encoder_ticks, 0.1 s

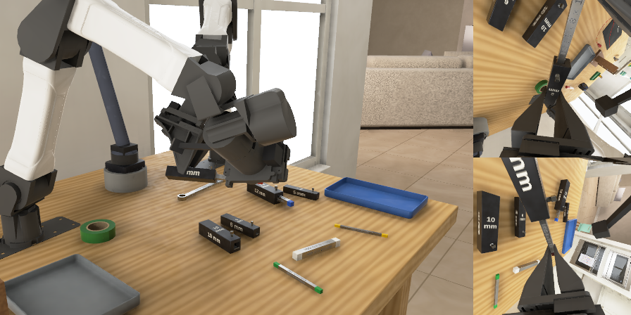R joints 17 20 97 41 40 14, 386 -56 115, 1 80 -60, -23 58 78, 7. L joints 58 7 109 28 65 -98, 269 -96 118, -8 -68 -73, 30 -72 63, 21. Camera 780 -692 380, -53 80 -29, 83 56 2
2243,2278,3152,2512,2506,2210,7,2707,2124,3291,2369,2785,931,21

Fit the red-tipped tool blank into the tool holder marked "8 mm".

2241,2254,3183,2495,2505,2209,0,2707,2123,3292,2367,2785,934,11
